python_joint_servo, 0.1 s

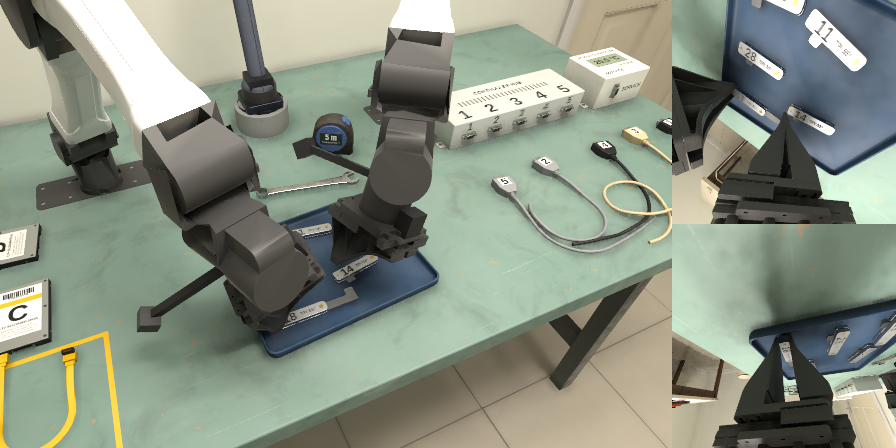R joints 19 32 87 54 66 -72, 448 -133 869, -2 43 -90, -100 -4 1, 14. L joints 35 34 80 46 79 54, 404 -27 898, 15 -35 -92, -27 89 -38, 0. Camera 774 -198 1363, -64 30 -71, 41 91 1
right.servo_j([0.330, 0.553, 1.517, 0.940, 1.145, -1.248])
right.gripper.move(0.014)
left.servo_j([0.614, 0.598, 1.395, 0.811, 1.371, 0.950])
left.gripper.move(0.000)

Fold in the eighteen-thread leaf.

right.servo_j([0.331, 0.552, 1.510, 0.956, 1.149, -1.248])
right.gripper.move(0.004)
left.servo_j([0.614, 0.599, 1.400, 0.793, 1.371, 0.950])
